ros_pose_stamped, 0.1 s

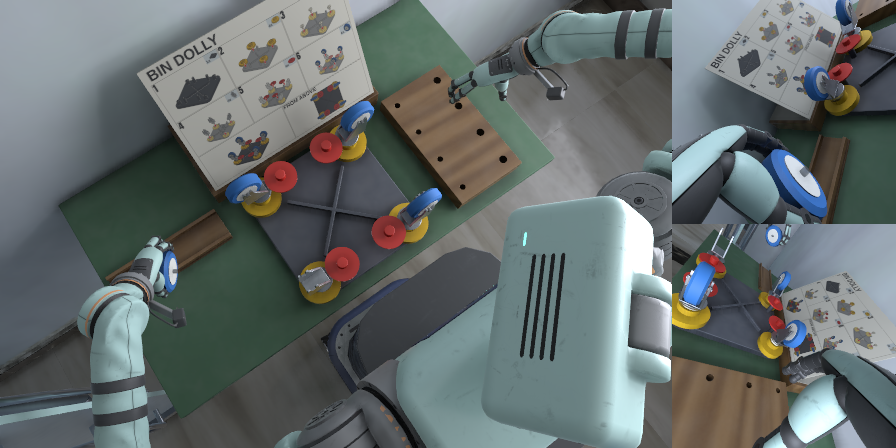R 382 -327 188, 0 0 -100, 58 82 0, 81, tips 13 -11 103, 21 89 104, 6 89 105. L 426 355 195, 1 1 -100, -85 53 0, 68, tips 12 0 105, 20 -80 105, 6 -81 105. Base. Camera 125 196 1089, 22 -15 -96, -57 -82 0
right_pose: {position: {x: 0.3817, y: -0.3269, z: 0.1877}, orientation: {x: -0.303, y: -0.953, z: -0.001, w: 0.000}}
right_gripper: {position: 0.0806}
right_thumb: {thumb_x: 0.0127, thumb_y: -0.0109, thumb_z: 0.1031}
right_index: {index_x: 0.0205, index_y: 0.0888, index_z: 0.1044}
right_middle: {middle_x: 0.0057, middle_y: 0.0891, middle_z: 0.1053}
left_pose: {position: {x: 0.4258, y: 0.3553, z: 0.1948}, orientation: {x: -0.487, y: 0.873, z: 0.002, w: 0.007}}
left_gripper: {position: 0.0682}
left_thumb: {thumb_x: 0.0124, thumb_y: 0.0002, thumb_z: 0.1046}
left_index: {index_x: 0.0200, index_y: -0.0803, index_z: 0.1052}
left_middle: {middle_x: 0.0056, middle_y: -0.0809, middle_z: 0.1054}
base: {forward: 0.0000, left: 0.0000, turn_left: 0.000}

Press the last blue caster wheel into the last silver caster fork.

right_pose: {position: {x: 0.3818, y: -0.3267, z: 0.1879}, orientation: {x: -0.303, y: -0.953, z: -0.001, w: 0.000}}
right_gripper: {position: 0.0803}
right_thumb: {thumb_x: 0.0127, thumb_y: -0.0109, thumb_z: 0.1027}
right_index: {index_x: 0.0204, index_y: 0.0884, index_z: 0.1045}
right_middle: {middle_x: 0.0056, middle_y: 0.0893, middle_z: 0.1053}
left_pose: {position: {x: 0.3945, y: 0.3119, z: 0.1964}, orientation: {x: -0.389, y: 0.921, z: 0.000, w: 0.003}}
left_gripper: {position: 0.0534}
left_thumb: {thumb_x: 0.0164, thumb_y: -0.0368, thumb_z: 0.0996}
left_index: {index_x: 0.0187, index_y: -0.0598, index_z: 0.1054}
left_middle: {middle_x: 0.0052, middle_y: -0.0644, middle_z: 0.1045}
